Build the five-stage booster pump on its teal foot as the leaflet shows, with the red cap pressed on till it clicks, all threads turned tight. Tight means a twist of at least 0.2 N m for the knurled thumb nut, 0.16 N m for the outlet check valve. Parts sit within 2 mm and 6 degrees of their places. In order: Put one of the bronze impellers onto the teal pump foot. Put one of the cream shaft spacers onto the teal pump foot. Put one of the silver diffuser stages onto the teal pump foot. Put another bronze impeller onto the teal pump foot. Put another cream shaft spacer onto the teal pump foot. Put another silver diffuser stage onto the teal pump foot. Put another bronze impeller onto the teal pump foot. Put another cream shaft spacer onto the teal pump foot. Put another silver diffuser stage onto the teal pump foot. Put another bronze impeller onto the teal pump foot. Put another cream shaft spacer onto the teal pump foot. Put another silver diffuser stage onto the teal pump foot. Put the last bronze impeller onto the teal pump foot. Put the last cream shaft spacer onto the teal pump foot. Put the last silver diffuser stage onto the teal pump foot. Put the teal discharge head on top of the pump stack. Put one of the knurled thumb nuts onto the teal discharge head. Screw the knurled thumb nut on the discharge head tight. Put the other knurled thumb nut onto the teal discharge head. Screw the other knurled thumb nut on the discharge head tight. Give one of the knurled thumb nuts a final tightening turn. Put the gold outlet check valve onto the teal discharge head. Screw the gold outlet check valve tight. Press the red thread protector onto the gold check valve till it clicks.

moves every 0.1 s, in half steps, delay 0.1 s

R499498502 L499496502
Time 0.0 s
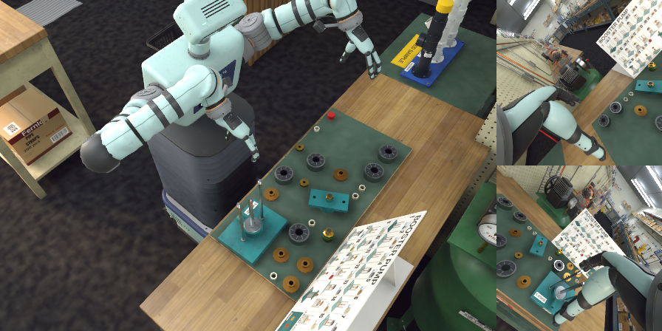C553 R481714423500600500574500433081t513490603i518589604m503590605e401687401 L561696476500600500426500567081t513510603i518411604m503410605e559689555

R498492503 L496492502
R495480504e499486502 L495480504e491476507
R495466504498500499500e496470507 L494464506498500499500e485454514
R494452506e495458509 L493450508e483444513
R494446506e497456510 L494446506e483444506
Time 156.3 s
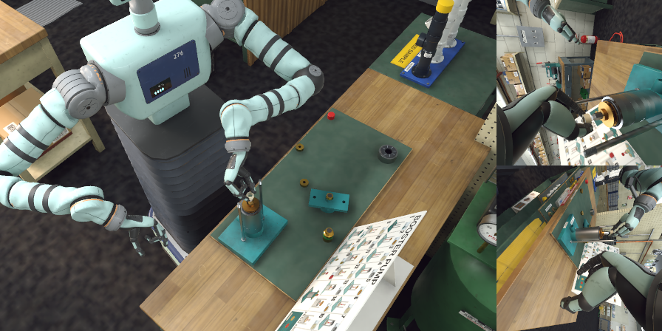C553 R424744368524582448591500542032t513508605i513570606m505537562e324710401 L485730396553573457562502579007t513477604i514450606m505463557e529712482

L501516503
L499516502
L499514502
L501510503
L501504503
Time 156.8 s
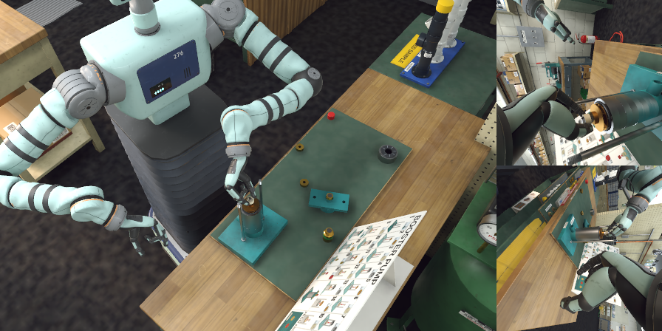C553 R424744368524582448591500542032t513508605i513570606m505537562e324710401 L485735396553573457562502579007t513477604i514450606m505463557e528715483

hold
L500498504
hold
hold
Lt501496499i500503499
L497496505t500499500i500501500
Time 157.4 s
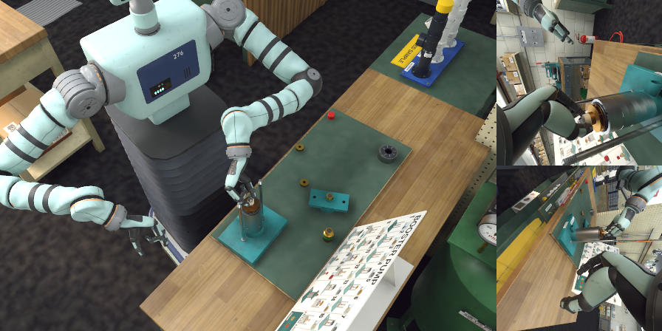C553 R424744368524582448591500542032t513508605i513570606m505537562e324710401 L485736396553573457562502579007t513477604i514450606m505463557e528716484

L491492511t500501500i500499500
L484486519t500502500i500499500
L477476538500498500500t500502500i500498500
L481470556500496500500t500505500i500492500m500500502
L516478570500490500500t500510500i500487500m500501503
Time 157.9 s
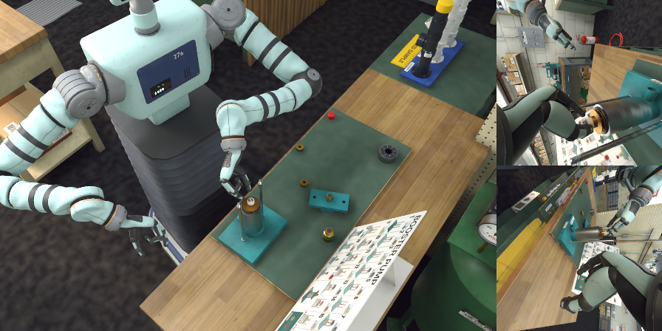C553 R424744368524582448591500542032t513508605i513570606m505537562e324710401 L481733402553573457561502579010t513479605i513448606m505463557e528716484

L553492578500486500500t500514500i499484500m500501503e540496566
L573502581500484500500t500510500m500500503
L579506578502484501500t500505500
L584512571503484499500t500501500
L587518561503484499500m500500501
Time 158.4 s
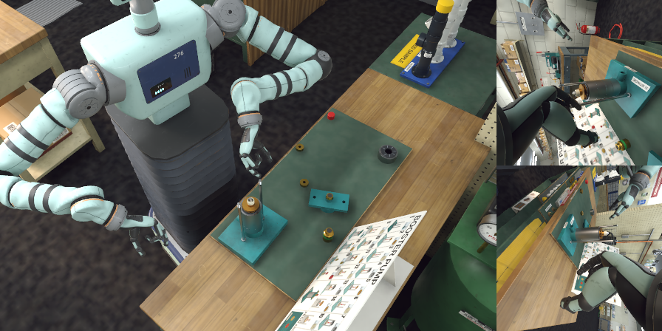C553 R424744368524582448591500542032t513508605i513570606m505537562e324710401 L497732422557574464551503586032t513491605i513431606m505463561e537715502

L590524552501484498500
L593528546501484498500
L595532543500484500500
L595534540500484500500
L594532537501484498500
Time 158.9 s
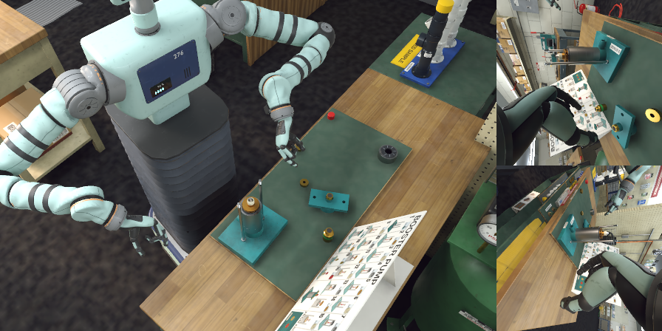C553 R424744368524582448591500542032t513508605i513570606m505537562e324710401 L522741435562574473538502593032t513491605i513431606m505464562e542710529

L594532537501484498500
L593532539500484500500
L593534539500486500500
L593532539501486498500e495478532
L593532539501484498500
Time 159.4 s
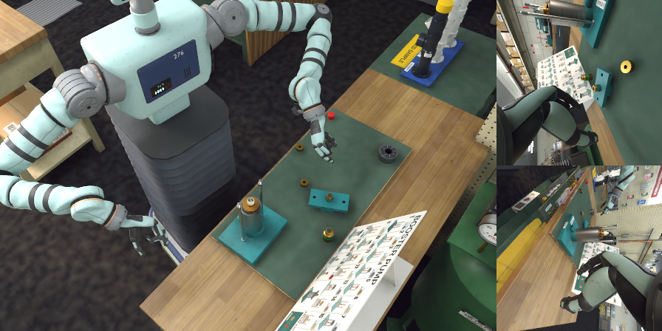C553 R424744368524582448591500542032t513508605i513570606m505537562e324710401 L549751445565574483524501597032t513491605i513431606m505464562e541704545

L592532536500484500500
L592532536500486500500
L591532538500486500500
L593534539500484500500
L593532539501484498500
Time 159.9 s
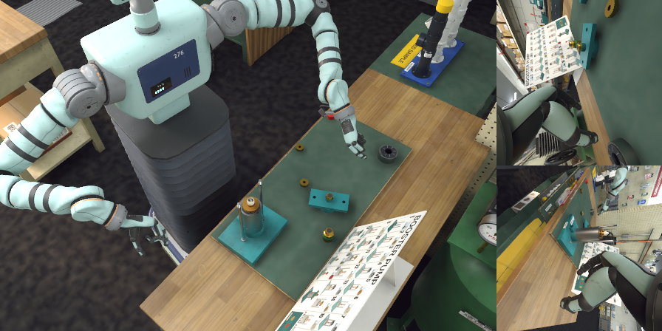C553 R424744368524582448591500542032t513508605i513570606m505537562e324710401 L572759455566574491512501599032t513491605i513431606m505464562e540702550

L588530536501486498500
L571524529501488498500
L549516520500492500500
L523506512500496500500
L505498503
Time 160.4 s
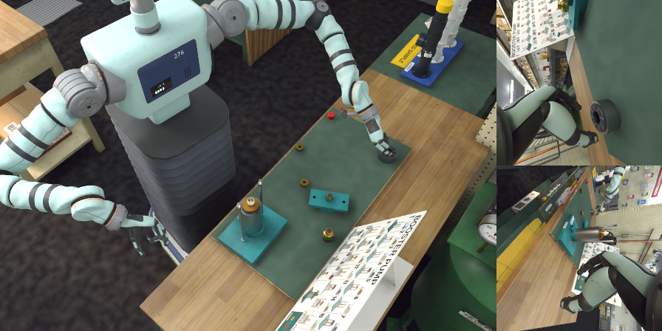C553 R424744368524582448591500542032t513508605i513570606m505537562e324710401 L594768464567574500500500600032t513491605i513431606m505464562e540703548

hold
L497496501
hold
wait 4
L497498498
hold
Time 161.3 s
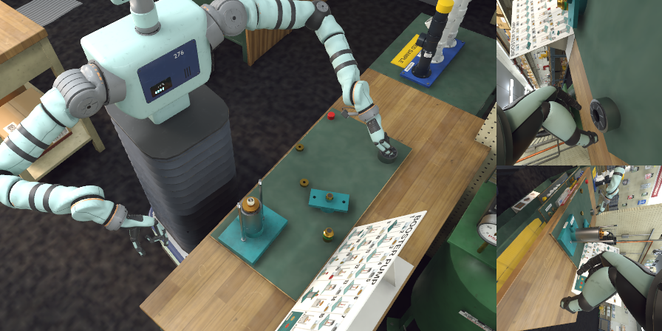C553 R424744368524582448591500542032t513508605i513570606m505537562e324710401 L595768464567574500500500600032t513491605i513431606m505464562e540703548

hold
L499496502
hold
Lt500506500i500493500
Lt500510500i500490500
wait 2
L497504501
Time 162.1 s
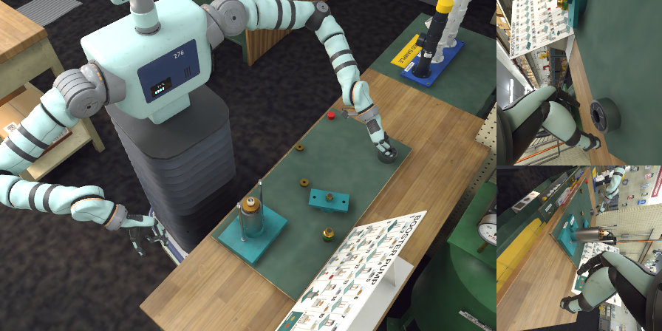C553 R424744368524582448591500542032t513508605i513570606m505537562e324710401 L594768463567574500500500600044t513499605i512422606m505464562e540704548

L498518499
L498526499
L497524501
L497520501
L499516502
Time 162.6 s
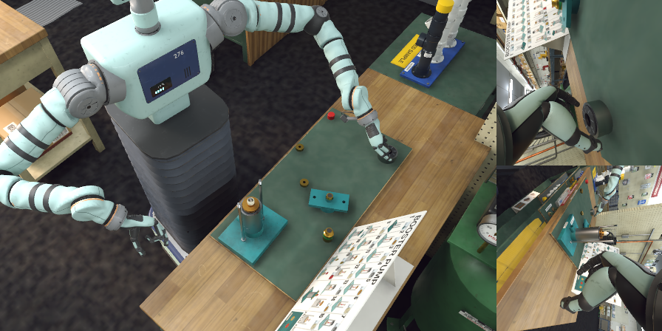C553 R424744368524582448591500542032t513508605i513570606m505537562e324710401 L594773463567574500500500600047t513502605i513421606m505464562e539708546

L499510502
hold
L499498502
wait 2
Lt500498500i500501500
Lt500496500i500503500
Lt500496500
Lt500496500i500503500
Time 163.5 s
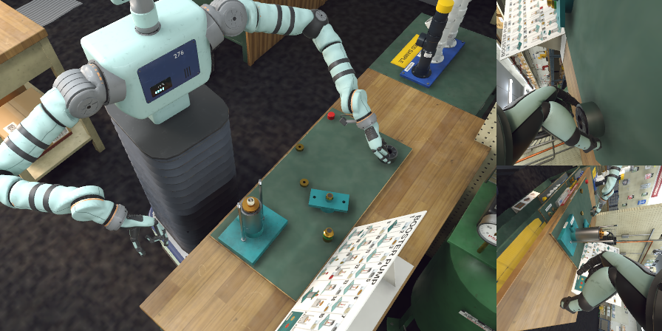C553 R424744368524582448591500542032t513508605i513570606m505537562e324710401 L594776463567574500500500600041t513498605i513424606m505464562e539710546

Lt500497500i500503500
Lt500497500
Lt500497500i500503500
Lt500502500
Lt500497500
Lt501487500i501512500m500500498
Lt501477498i502521498m500500497
Lt501476497i502524497
Lt501475496i502524496m500500497
Li502525496
L497494501m500500497
L497478501
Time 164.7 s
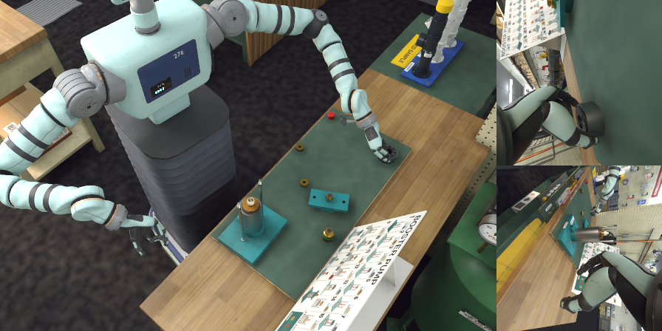C553 R424744368524582448591500542032t513508605i513570606m505537562e324710401 L594776463567574500500500600035t513493605i513428606m505463558e539710546

L494458499
L473442491500502500500i501524496m500500498
L450432482500506500500
L426440472500510500500
L409454465500512500500t502475496m500499498e503482502
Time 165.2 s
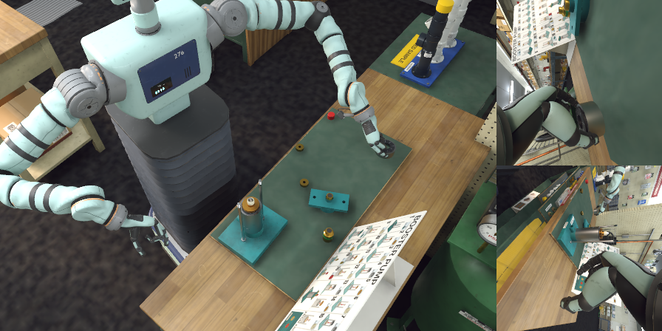C553 R424744368524582448591500542032t513508605i513570606m505537562e324710401 L589765461567574499502500600035t513493605i513428606m505463555e540703549

L403462463500512500500
L403464463500514500500
L403464463499514502500
L403462463499512502500
L401462462500512500500
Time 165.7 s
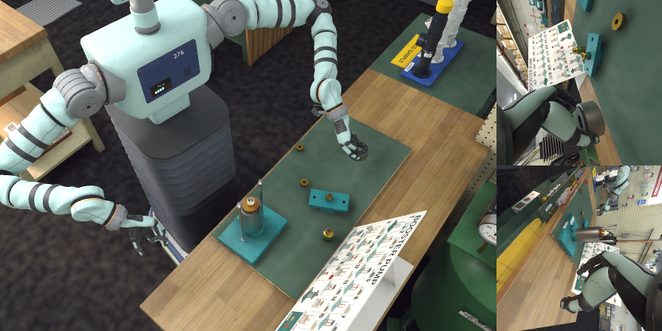C553 R424744368524582448591500542032t513508605i513570606m505537562e324710401 L564755451567574491513500599035t514493605i512428606m505462553e540701548

L401462462500514500500
L403462463500514500500t500476496
L405462464500514500500
L403462463502514501500
L403464463502512501500
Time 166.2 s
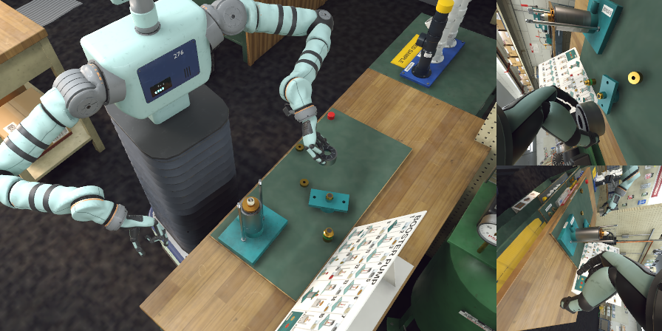C553 R424744368524582448591500542032t513508605i513570606m505537562e324710401 L537745440565574483525500597035t514493604i512428606m505462553e542707538

L405464464499512502500e499522423
L404462466499514502500e496518416
L404460466500514500500e490518408
L405462464500512500500e482516401
L405462464500512500500e475510397
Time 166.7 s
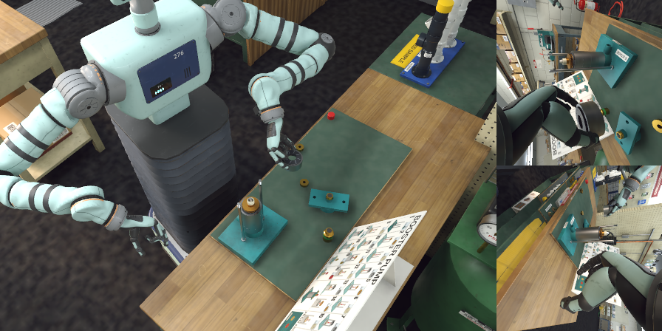C553 R424744368524582448591500542032t513508605i513570606m505537562e324710401 L511736430562574476537499593035t514493604i512428606m505462553e541713516

L405464464500514500500e468506397
L405462464499514502500t499476496e463500399
L404462466499512502500
L406462467498512499500
L412464464498514499500
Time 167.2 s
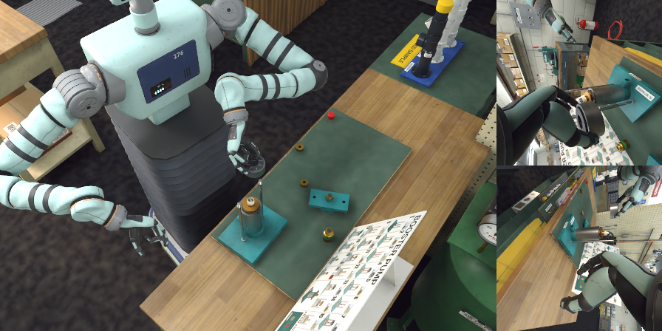C553 R424744368524582448591500542032t513508605i513570606m505537562e324710401 L485726419559575469547500588035t513493604i512428606m505462553e531714487

L449476449499516502500
L493490438499518502500
L533504441499516502500
L559514451497512501500
L558516465
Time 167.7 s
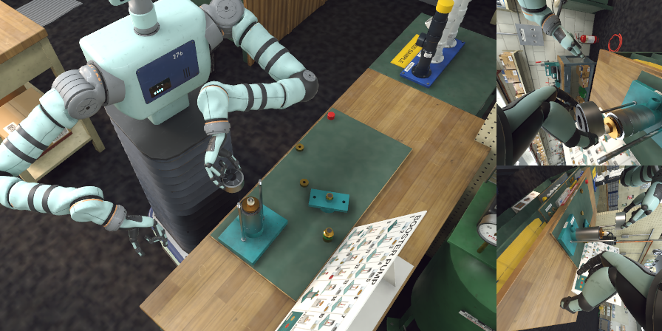C553 R423744367524582448591500542032t513508605i513570606m505537562e324710401 L475723404554575461559499581035t512493604i512428605m505462553e525710476

L542510476
L522504487
hold
hold
hold
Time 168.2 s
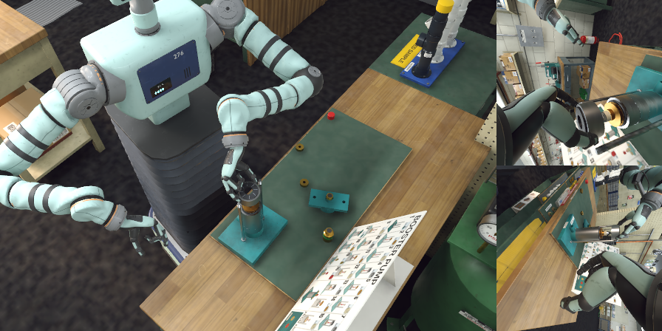C553 R424744368524582448591500542032t513508605i513570606m505537562e324710401 L484726397553574459561500579035t512493604i512428605m505462553e528711480

hold
hold
hold
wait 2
L501496505
hold
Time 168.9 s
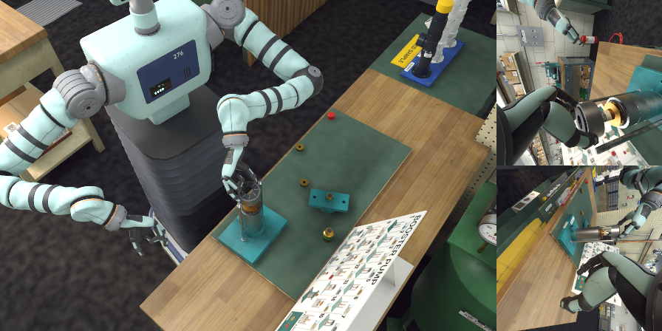C553 R424744368524582448591500542032t513508605i513570606m505537562e324710401 L484726397553574459561500579035t512493604i512428605m505462553e528711480

hold
L500496504
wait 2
L501504503498500499500
L501512503498502496500
L501514503498502496500
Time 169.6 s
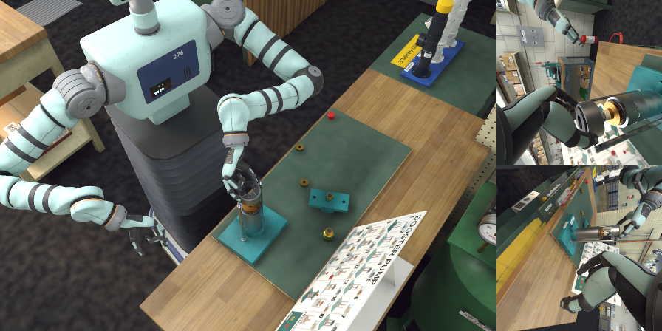C553 R424744368524582448591500542032t513508605i513570606m505537562e324710401 L484726397553574459561500579035t512493604i512428605m505462553e528711481

L501514503
L501518503
L500524504
L500528504
L501528503
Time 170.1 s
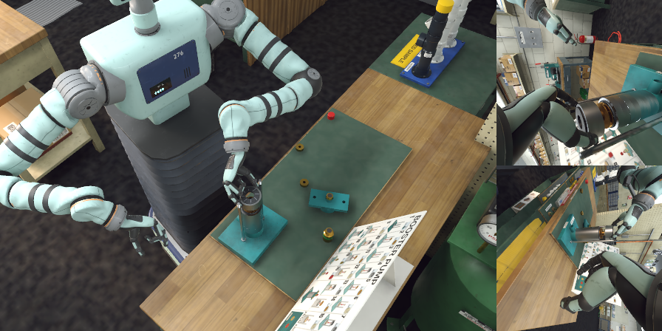C553 R424744368524582448591500542032t513508605i513570606m505537562e324710401 L484731397554573457562500579035t512493604i512428605m505462553e528715483

L501524503
L501514503
L501504503
hold
hold
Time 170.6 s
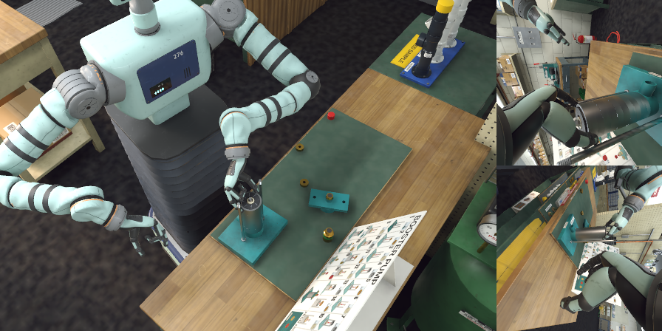C553 R424744368524582448591500542032t513508605i513570606m505537562e324710401 L484738397554572457562500579035t512493604i512428605m505462553e527718484

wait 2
Lt501487499i501512499
Lt501500500i500501500
Lt500501500i500499500
Lt500502500i500499500
Lt500502500i500499500
Lt500503500i500498500
Lt500505500i500496500
Lt500506499i500496500
Lt499507499i500495500
Lt499508499
L496496507i500494500
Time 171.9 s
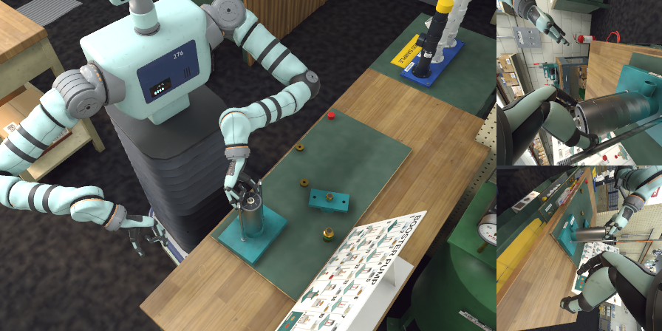C553 R424744368524582448591500542032t513508605i513570606m505537562e324710401 L484738397554573457562500579038t512494604i512426606m505462553e527718484

L488492512t499509499
L479482523t500510499i501493499
L475468534501498503500t501500500i501498499m500501509
L497460536502494508500t501486501i501508501m500501508
L544460531507490516500t502475500i501519501m500500504
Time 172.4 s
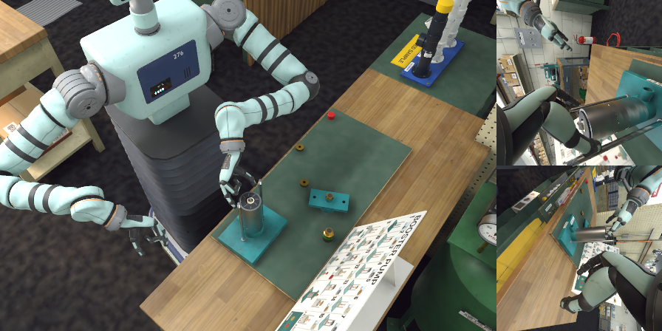C553 R424744368524582448591500542032t513508605i513570606m505537562e324710401 L480735402554573458561501579048t512502603i513420605m505463555e526719484

L580462527511488521500t500499501i499500500m500500503
L593464523512486523500i500495499
L598474523512484523500
L598488523513484524500
L593506523512484526500
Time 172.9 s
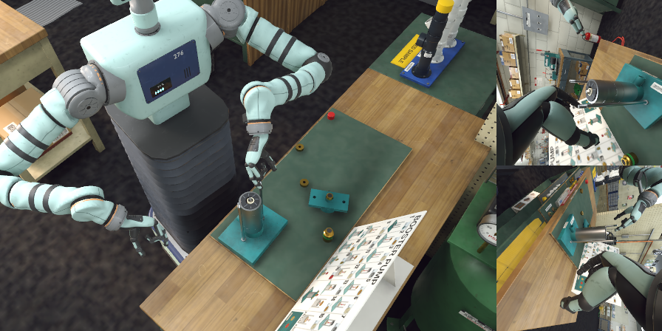C553 R424744368524582448591500542032t513508605i513570606m505537562e324710401 L500726409543585471551504586039t513495605i513424606m505464562e537711496

L590526521512484526500
L584546520512484526500
L575562519512484523500
L570568516510484522500
L567570517510486522500
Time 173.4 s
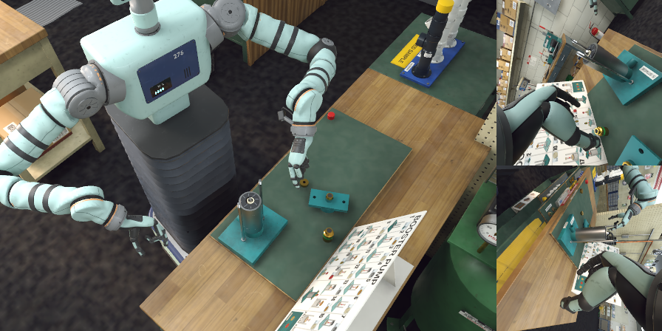C553 R424744368524582448591500542032t513508605i513570606m505537562e324710401 L521734414525596485539504592041t513497605i513424606m505464562e541711510

L564570517511486521500
L564570517511486521500
L556562515508488518500
L542546511506490513500
L525526508505494508500
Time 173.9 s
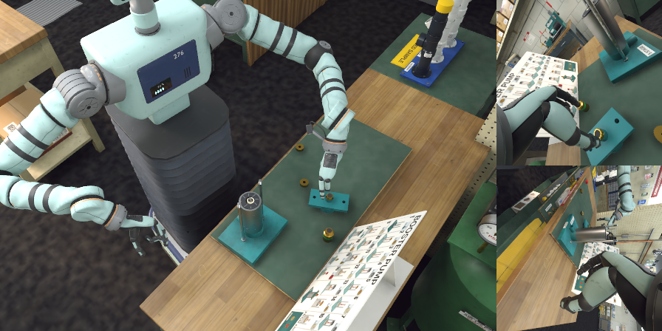C553 R424744368524582448591500542032t513508605i513570606m505537562e324710401 L540756418504600498525501597041t513497605i513424606m505464562e539716514

L511508504
hold
hold
hold
L499498502
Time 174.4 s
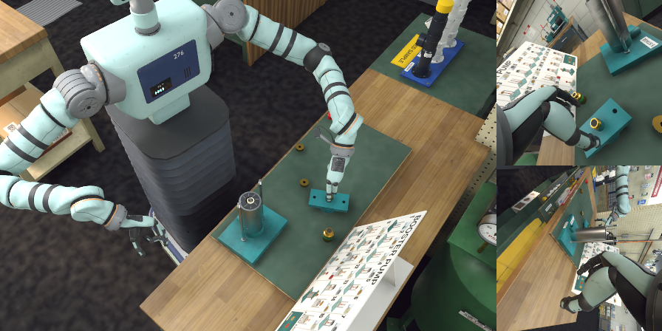C553 R424744368524582448591500542032t513508605i513570606m505537562e324710401 L543760419500600501522499597041t513497605i513424606m505464562e538717513

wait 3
Lt500501500m500500501
Lt500503500i501496500m499499510
Lt500508500i503492500m499491527
Lt500511499i504492500m498466539
Lt500510498i504492498m499450531
Lm499456515
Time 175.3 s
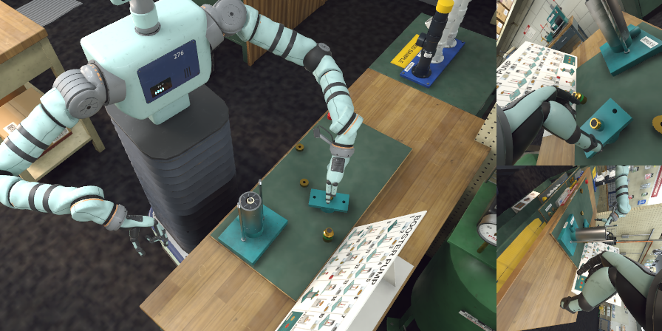C553 R424744368524582448591500542032t513508605i513570606m505537562e324710401 L543760419500600500522499597051t513503605i515417606m504461582e538717513

Li501497499m500478502
Lm500491499
hold
hold
L499518502t500492501i500504500m500504500
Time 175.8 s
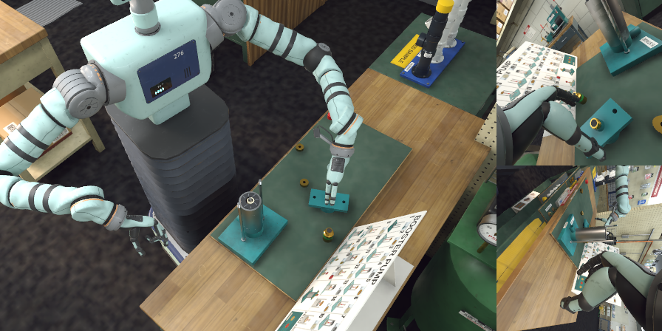C553 R424744368524582448591500542032t513508605i513570606m505537562e324710401 L543760419500600500522499597081t513511603i518412605m503411605e538717513

L498540503499500502500t500491501i500505500m500506500
L496548502t500493501i500504500m500506500
L499544502i500500499m500505500
L499540502
L499532502i500497498
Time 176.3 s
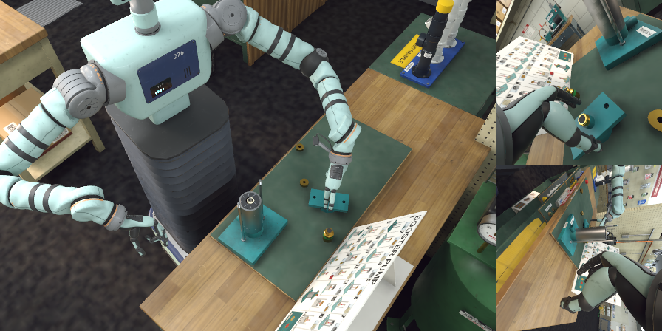C553 R424744368524582448591500542032t513508605i513570606m505537562e324710401 L543770419499600500522500597071t513502604i518420607m503417605e536722512

L499518502i500497498
Li500497498
Lt500496500i500494498m500502500
Lt500488501i500499500m500504500
Lt500501500i500497498m500500501
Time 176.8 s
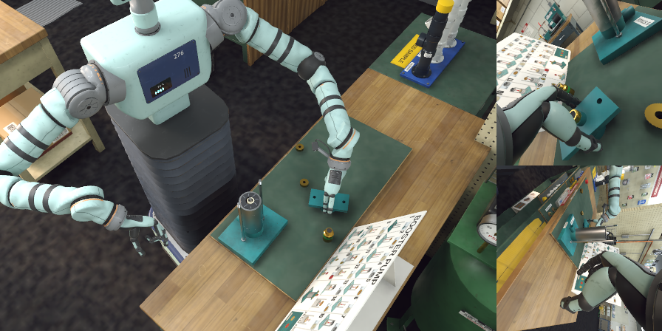C553 R424744368524582448591500542032t513508605i513570606m505537562e324710401 L543775419500600500522500597069t513501605i517420607m503419605e534724512

hold
Lt500503499m500501500
Lt500497499m500504499
Lt500496500
Lt500495500m500505500
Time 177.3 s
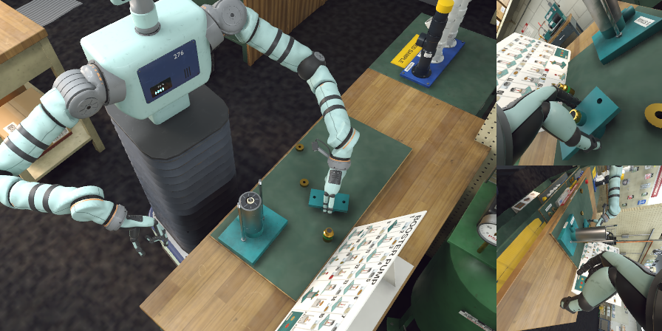C553 R424744368524582448591500542032t513508605i513570606m505537562e324710401 L543775419500600500522500597065t513499604i517421607m503422605e534724512

Lt500494500i500492498m500505500
Lm500505500
Lt500495500m500500501
Lt500489500i500505502m500504500
Lt501476497i500516503m500509499
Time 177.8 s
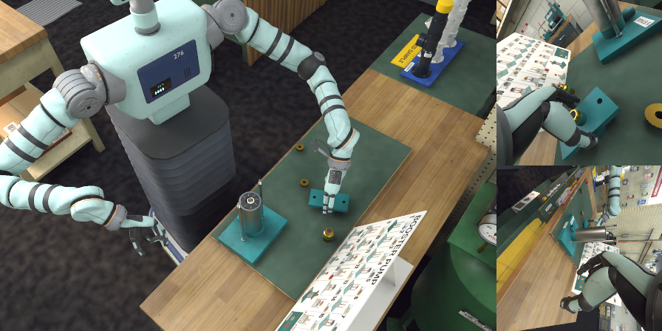C553 R424744368524582448591500542032t513508605i513570606m505537562e324710401 L543775419500600500522500597061t513494604i517414605m504426605e534724512

Lt502466493i500523503m500514498
hold
Lt502467491i500516500m500517497
L500494500
L500480500e500500500
L497458501500498500500
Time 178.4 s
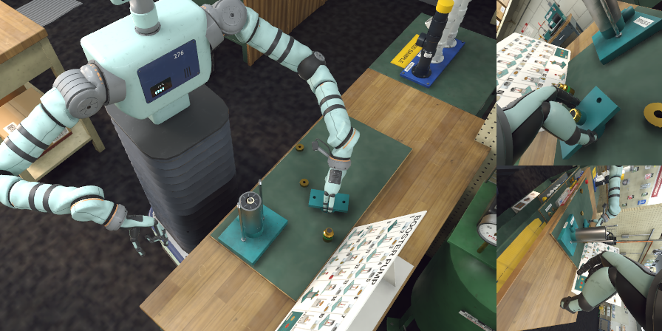C553 R424744368524582448591500542032t513508605i513570606m505537562e324710401 L543775419500600500522500597052t513490605i518425608m503425605e534724512

L491430499498494499500
L484404495498488499500
L470400492500476500500
L459406487500468500500
L455408482499466502500
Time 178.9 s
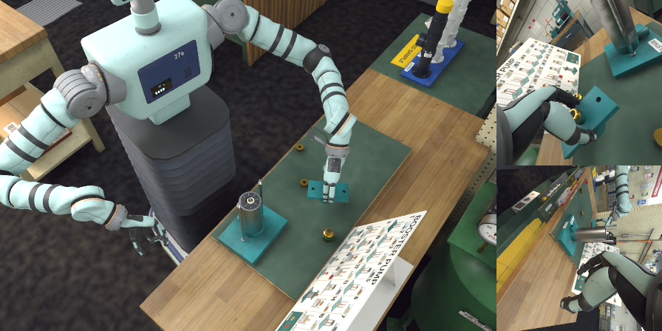C553 R424744368524582448591500542032t513508605i513570606m505537562e324710401 L540757418500600500512500599052t514489605i517425607m503425606e538718513

L455410482499464502500
L455410482500464500500
L456410483500464500500
L455410485499464502500
L452412483499464502500e497452442
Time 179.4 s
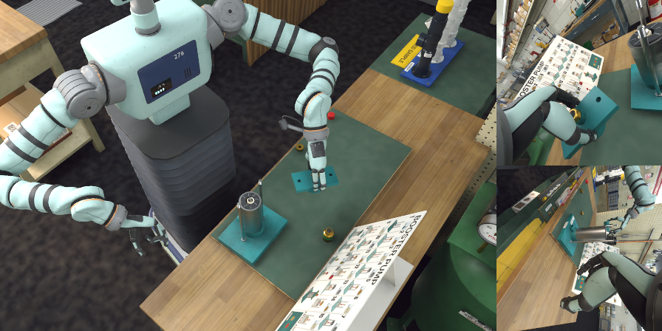C553 R424744368524582448591500542032t513508605i513570606m505537562e324710401 L528734413500600500478500598052t514489605i517425607m503425606e542706505

L447420483500464500500
L442432480500464500500
L435446475500464500500
L428460473500464500500
L420474471499464502500
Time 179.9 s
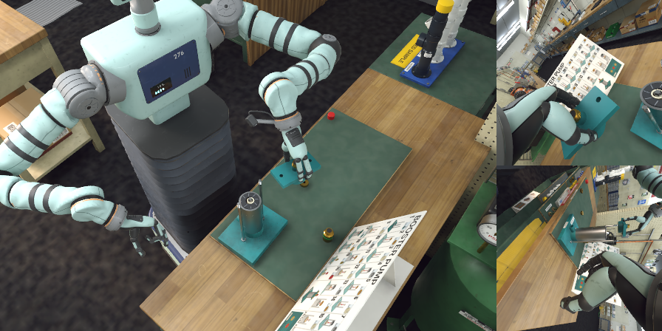C553 R424744368524582448591500542032t513508605i513570606m505537562e324710401 L513716407500600500446500584052t514489605i517425607m503425606e539691488

L414486468499464502500
L418492470500466500500t500468491m501518497
L427494475500472500500
L441498481499484502500e453486453
L459502487e466504468
